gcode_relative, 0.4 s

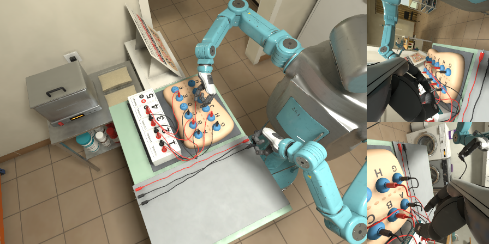R 429 -327 1042, 59 1 -80, -2 100 0, 17, tips 15 25 124, 15 70 126, 6 43 74. L 399 -27 1097, 49 -26 -83, 43 90 -3, 1, tips 18 -34 106, 19 -56 108, 6 -45 63. Base. Camera 757 87 1896, -22 -39 -89, -83 56 -3

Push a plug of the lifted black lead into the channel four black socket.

T1 G91 G1 X2.4 Y68.7 Z-5.6 A0.1 B-0.3 C-0.7 S17.3
T2 G91 G1 X30.4 Y0.9 Z91.1 A-5.0 B-11.6 C-1.7 S0.0
